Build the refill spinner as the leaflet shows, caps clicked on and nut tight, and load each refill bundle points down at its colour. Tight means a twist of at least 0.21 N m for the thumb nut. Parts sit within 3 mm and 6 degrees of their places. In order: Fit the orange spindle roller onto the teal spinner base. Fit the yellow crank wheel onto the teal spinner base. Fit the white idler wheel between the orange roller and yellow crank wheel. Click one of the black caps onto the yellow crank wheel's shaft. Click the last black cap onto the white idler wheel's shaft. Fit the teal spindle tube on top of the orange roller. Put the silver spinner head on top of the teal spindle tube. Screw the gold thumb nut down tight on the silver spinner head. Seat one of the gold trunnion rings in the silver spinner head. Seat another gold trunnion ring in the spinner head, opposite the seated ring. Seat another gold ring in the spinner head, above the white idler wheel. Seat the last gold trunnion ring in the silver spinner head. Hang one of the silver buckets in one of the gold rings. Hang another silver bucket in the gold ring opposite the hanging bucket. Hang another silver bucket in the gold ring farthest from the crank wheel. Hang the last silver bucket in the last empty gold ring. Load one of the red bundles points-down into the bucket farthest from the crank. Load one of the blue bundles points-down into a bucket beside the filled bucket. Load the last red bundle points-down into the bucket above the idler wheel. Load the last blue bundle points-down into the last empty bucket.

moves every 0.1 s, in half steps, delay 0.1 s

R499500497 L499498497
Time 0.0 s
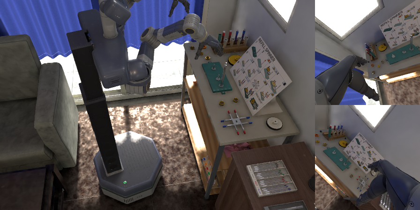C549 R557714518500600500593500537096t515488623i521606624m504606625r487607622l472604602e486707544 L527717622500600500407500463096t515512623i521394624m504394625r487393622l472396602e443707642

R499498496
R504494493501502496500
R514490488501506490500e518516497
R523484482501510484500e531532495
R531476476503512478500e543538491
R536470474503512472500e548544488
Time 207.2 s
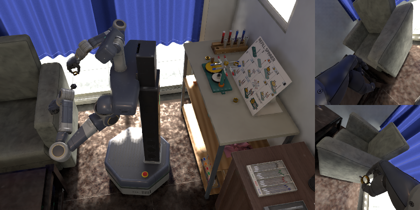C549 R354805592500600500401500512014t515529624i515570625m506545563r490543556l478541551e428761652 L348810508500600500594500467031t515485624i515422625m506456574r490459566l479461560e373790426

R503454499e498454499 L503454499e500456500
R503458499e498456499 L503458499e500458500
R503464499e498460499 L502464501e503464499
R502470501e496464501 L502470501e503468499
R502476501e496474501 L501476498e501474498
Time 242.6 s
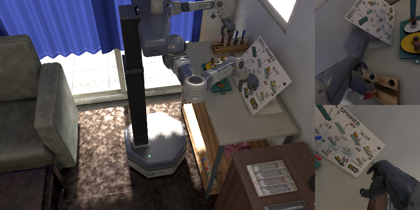C549 R614762505500600500599500517033t515514624i515579625m507544574r490540566l478540559e532700444 L617785658500600501424499565028t515483624i515423625m507457574r490460566l479461560e523742684

L498512499498502499500t500495500i500504500
L499524497
L501524498i500504500
L500518500t500497500i500504500
L498510499t500497500i500504500
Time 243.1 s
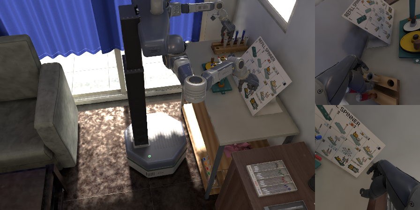C549 R614762505500600500599500517033t515514624i515579625m507544574r490540566l478540559e533700444 L617789657500600500425500566022t515479624i515427625m507457574r490460566l479461560e523745683

Lt500497500i500504500
Lt500497500i500504500
L497498501t500497500i500504500
Lt500497500i500504500
Lt500496500i500504500
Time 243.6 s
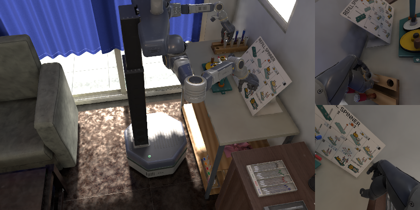C549 R614762505500600500599500517033t515514624i515579625m507544574r490540566l478540559e532700444 L617790657500600500425500566016t515475624i515432625m507457574r490460566l479461560e523745683

Li500504499
Lt501489497i502511497m500500497r500500497l500499498
L498496499t502482495i503518494l501500497
L498478499t502481494i503518494m500500497r500500497l501499497
L498456499t501481494i502519493m500500497r500500497l501499497
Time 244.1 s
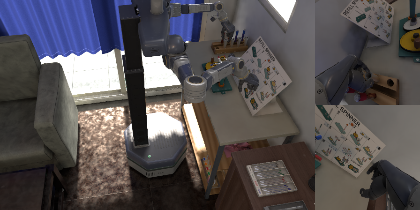C549 R614762505500600500599500517033t515514624i515579625m507544574r490540566l478540559e533700444 L617790657500600500425500566012t515473624i516435625m507457572r490460564l479461557e523745683

L494434498i502519494m500500497r500500497e505466512
L489418490500502500500m500500497r500500497l500500498e501458515
L469420471500506500500m500500497r500500497l500500498e491466516
L448432452498508499500e476480515
L433450441498508499500m500500497r500499497l500499498e466492514
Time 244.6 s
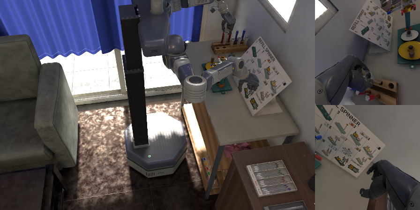C549 R614763505500600500599500517033t515514624i515579625m507544574r490540566l478540559e532700444 L613771653500600500427500568012t515472624i515435625m507457567r490460559l479460554e522737686

L427464434500508500500e467500510
L426470430500508500500e470500509
L427470428499508502500m500499498r499499499l500499499e479494508
L430470425499510502500e487492506
L435468422498510499500e499488502
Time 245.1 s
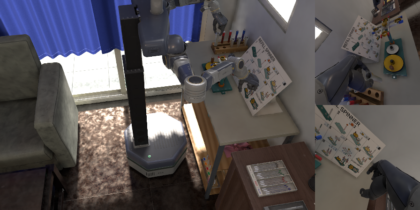C549 R614762505500600500599500517033t515514624i515579625m507544574r490540566l478540559e533700444 L593761634501600500432500574012t515472624i515435625m507456564r490459557l478459552e513736690

L443468416498510499500m500499499r500498499e515484500
L452468413499510502500e535480496
L462468408499510502500e551472493
L470468404498510499500e564464485
L479468403498510499500e578462475
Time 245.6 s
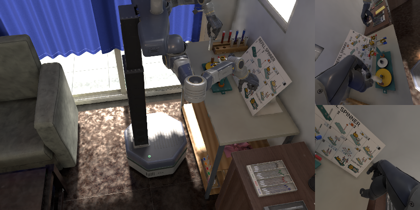C549 R614762505500600500599500517033t515514624i515579625m507544574r490540566l478540559e533700444 L580752609501600500440501580013t515472624i515434625m507455563r490457556l478458551e519730689

L488468401500510500500e589460464
L496468400500510500500e592460454
L503468400498508499500e590460441
L507470399498508499500e584456435
L507470401498508499500e576458426
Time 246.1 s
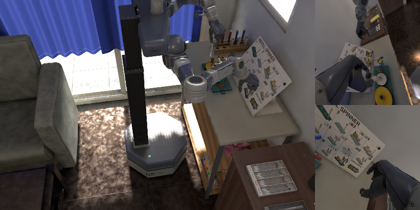C549 R614762505500600500599500517033t515514624i515579625m507544574r490540566l478540560e533700444 L579744581501600499447501585013t515472624i515434625m507455563r490457556l478458551e544718678

L504472409498506499500e564464426
L503480419498506499500
L502500448
L500518479
L497516495
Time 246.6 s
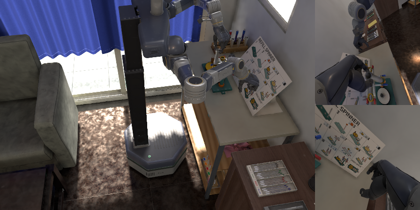C549 R614763504500600500599500517033t515514624i515579625m507544574r490540566l478540559e532700444 L581740561500600499451501587013t515472624i515434625m507455563r490457556l478458551e560710660

L497508501
hold
hold
hold
hold
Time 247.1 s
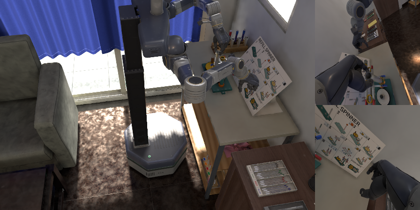C549 R614763505500600500599500517033t515514624i515579625m507544574r490540566l478540559e532700444 L581742560501600499451501587013t515472624i515434625m507455563r490457556l478458551e560711659

hold
hold
hold
L497498503
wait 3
L494502504501502498500
L492504504
L492506504
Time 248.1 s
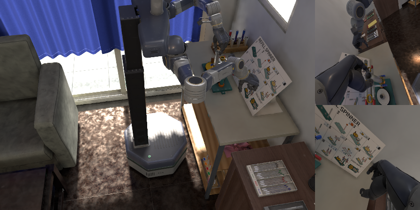C549 R614763505500600500599500517033t515514624i515579625m507544574r490540566l478540559e532700444 L581742561501600499452502588013t515472624i515434625m507455563r490457556l478458551e560711660

L495506503
L497508501
L497508501
hold
L497506503500500500500
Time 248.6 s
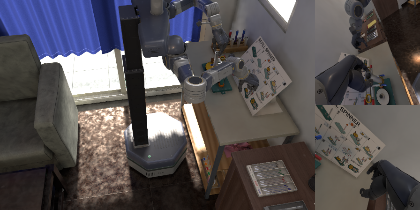C549 R614762505500600500599500517033t515514624i515579625m507544574r490540566l478540559e532700444 L580744561502600499452502588013t515472624i515434625m507455563r490457556l478458551e560712660

hold
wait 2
L497498503
L497490503
L497490501
L497494501
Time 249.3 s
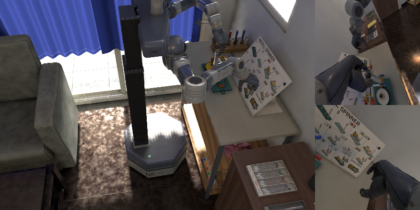C549 R614763505500600500599500517033t515514624i515579625m507544574r490540566l478540559e532700444 L580743561501600499452502588013t515472624i515434625m507455563r490457556l478458551e560712660

hold
hold
hold
L497500501498500499500
L499502502
L499504502498498499500
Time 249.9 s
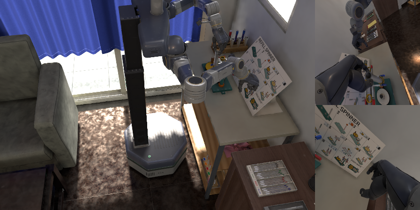C549 R614762505500600500599500517033t515514624i515579625m507544574r490540566l478540559e532700444 L580743561502600498452502588013t515472624i515434625m507455563r490457556l478458551e560712660

L497506501
L496508501
L497506501e498500506
L497504501
hold
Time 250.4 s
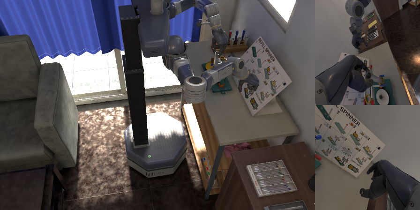C549 R614762505500600500599500517033t515514624i515579625m507544574r490540566l478540559e532700444 L580744561502600497451503587013t515472624i515434625m507455563r490457556l478458551e559713661

hold
hold
hold
L497506503
L497516503
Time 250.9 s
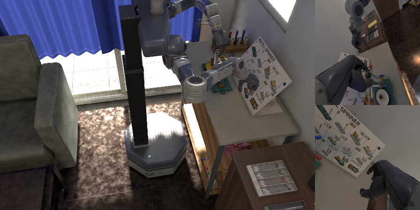C549 R614763505500600500599500517033t515514624i515579625m507544574r490540566l478540559e533700444 L580745561502600497451503587013t515472624i515434625m507455563r490457556l478458551e559713661

L497532501
L497548501
L497560501e494532504
L497564501e494534506
L497558501e494532504
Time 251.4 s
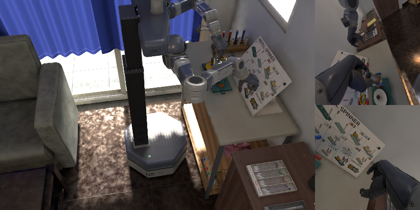C549 R614762504500600500599500517033t515514624i515579625m507544574r490540566l478540560e533699444 L580756561502600498451503587013t515472624i515434625m507455563r490457556l478458551e559719662

L497544501e495526503
L497520501e497512503
L497506501t502482495i504520493
hold
hold
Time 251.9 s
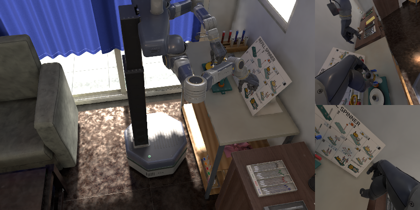C549 R614763505500600500599500517033t515514624i515579625m507544574r490540566l478540560e533700444 L580765560502600497451503587013t515472624i515434625m507455563r490457556l478458551e558724662

Lt501487497i501515496
L497498503t501495499i500505499
L497496503t500501500i499499500
L497492501t500502500i500498500
L497476501t500503500i500497500
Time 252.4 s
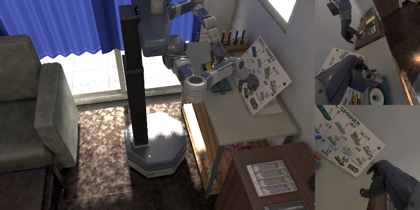C549 R614763505500600500599500517033t515514624i515579625m507544574r490540566l478540559e533700444 L580765561502600498451503587015t515474624i516433626m507455563r490457556l478458551e558724662

L499460504t500504500i500496500
L509450524500498500500t500508500i500491500m500501505r500502504l501502502
L521450547500496500500m500502507r500501503l500501503
L532478569500494500500m499501508r500502507l500502506e464496545
L539510586499492502500i499498500m499500506r500500504l500500504e452514552
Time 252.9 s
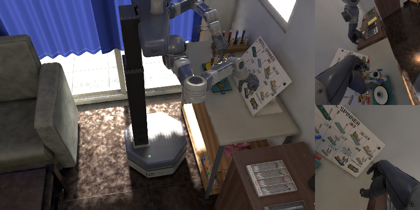C549 R614763504500600500599500517033t515514624i515579625m507544574r490540566l478540560e533700444 L582756564502600498450503587024t514480624i516426626m507456565r490458558l479459552e556720666

L543526594499492502500m500500504r500500504l500500502e446526550
L544530592500492500500m500500503r500500502l500500502
L542532591502490501500r500500502
L542530591502490501500
L543530589502490501500r500501501l501500501e459522524
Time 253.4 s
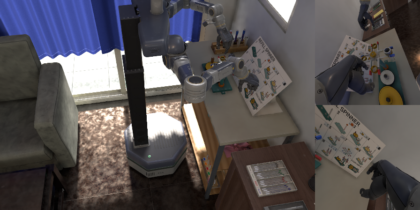C549 R614762505500600500599500517033t515514624i515579625m507544574r490540566l478540560e532700444 L595761590501600498443503582029t514483624i515423626m506457574r490459564l478460558e541727679

L543530589502490501500r500501501e464516520
L544530592502490501500e467514517
L545530590500490500500r500500501l500501501
L543530589501490498500
L543530589502490501500
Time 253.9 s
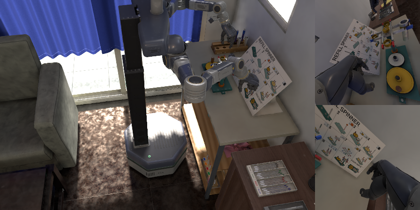C549 R614762505500600500599500517033t515514624i515579625m507544574r490540566l478540560e533700444 L608770615501600498435502576029t514483624i515423626m506457574r490460566l479461559e531732684

L543530589502490501500e496508501
L543530589502490501500e501506498
L544528592502490501500e506508494
L543528589501492498500e514510490
L541528582501494498500e518504489
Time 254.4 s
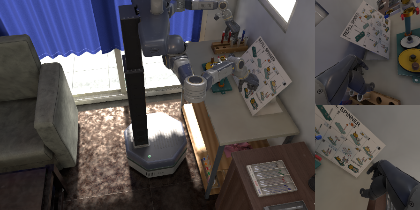C549 R614762505500600500599500517033t515514624i515579625m507544574r490540566l478540560e532700444 L620778641500600499428500570029t514483624i515423626m506457574r490460566l478461560e530736683

L535524574502494501500
L526518557502494501500
L517512539
L508504520
hold
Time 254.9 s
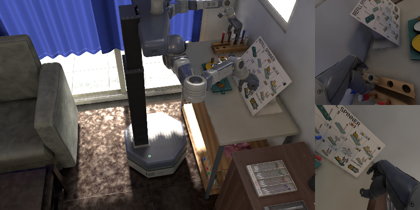C549 R614762505500600500599500517033t515514624i515579625m507544574r490540566l478540560e532700444 L629785659499600499425500566029t514483624i515423626m506457574r490460566l478461560e535737680

L498498499
hold
hold
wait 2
L499498497
hold
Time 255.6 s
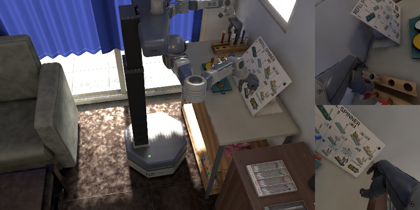C549 R614762505500600500599500517033t515514624i515579625m507544574r490540566l478540559e532700444 L630785660500600500425500566029t514483624i515423626m506457574r490460566l478461560e535737680

hold
hold
L500512500501498498500t500495500i500505500
L501526498
L499526497i500506500
L498518499t500497500i500506500
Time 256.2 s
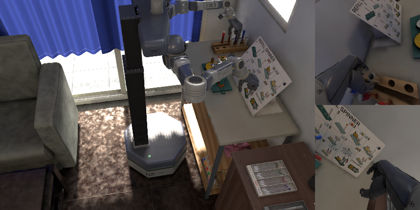C549 R614762505500600500599500517033t515514624i515579625m507544574r490540566l478540560e532700444 L630788659500600500425500566024t515480624i515426626m506457574r490460566l478461560e535738680

L498508499t500497500i500506500
Li500506500
Lt500497500i500506500
Lt500496500i500506500
Lt500501500i500502499
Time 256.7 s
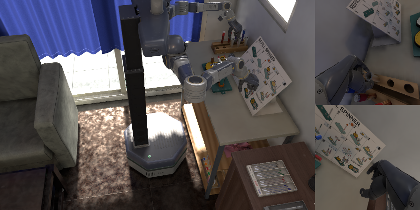C549 R614762505500600500599500517033t515514624i515579625m507544574r490540566l478540560e532700444 L630790659500600500425500566016t515476624i515434626m506457574r490460566l478461560e535740679

Lt501493499i501508498m500500499r500500499l501500499
Lt502485496i503515495m500500497r500500497l501500497
Lt502479494i503519493
L498496499m500500497r500500497l501500497
L498478499t502480494i503519493m500500497r500500497l501499497
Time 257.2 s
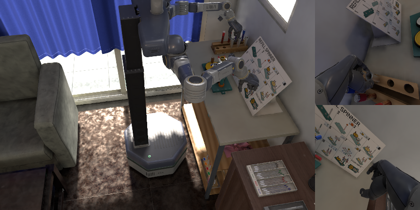C549 R614762505500600500599500517033t515514624i515579625m507544574r490540566l478540559e532700444 L630790659500600500425500566014t515475624i516437625m506456572r490460564l479461557e535740679

L497456497m500500497r500500497e502476507
L495436490m500500497r500500497l500500498e503468509
L493424477500502500500m500500497r500500497l500500498e503462509
L488432446500506500500
L484446419500508500500m500500497r500499498l500499498
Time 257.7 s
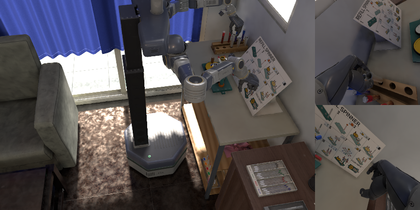C549 R614762505500600500599500517033t515514624i515579625m507544574r490540566l478540560e532700444 L630780657500600500425500566013t515475624i516437625m506456568r490460560l479461554e535733681

L481452408500508500500
L482452406500510500500e519476493
L482452406497510501500t502480495m500499498r499499499l500499499e522474490
L482452406497510501500e528472486
L481454408500510500500e531476481
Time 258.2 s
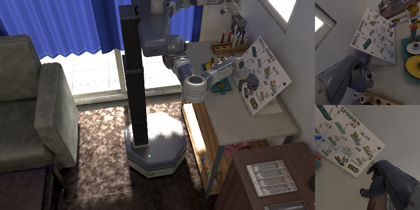C549 R614762505500600500599500517033t515514624i515579625m507544574r490540566l478540560e532700444 L625764632500600500431500572013t515475624i516437625m506456564r490459557l479459552e539727681

L480454405500510500500r500499499l500499499e532474479
L482454406498512499500e538470472
L481454408498512499500e540468469
L481452408500510500500
L479452407500510500500
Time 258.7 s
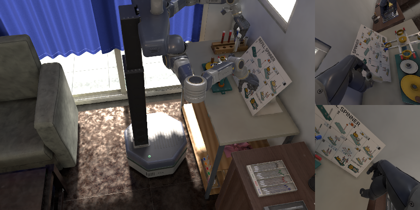C549 R614762505500600500599500517033t515514624i515579625m507544574r490540566l478540560e532700444 L621751606500600500439500579014t515475624i516437625m506455563r490458556l478458551e548718674

L479454407500512500500
L481454408498510499500e539470452
L481454408497508501500e539462443
L481458410500508500500e535466442
L483482421500508500500e529482448
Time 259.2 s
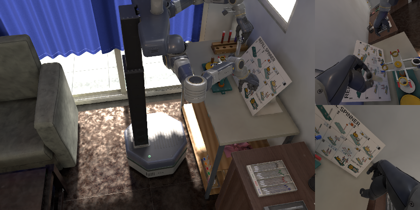C549 R614762505500600500599500517033t515514624i515579625m507544574r490540566l478540560e532700444 L617739582500600499446500584014t515475624i516437625m506455563r490458556l478458550e559709661

L485508436498508499500
L490528465
L495534490
L497522501
L499508504
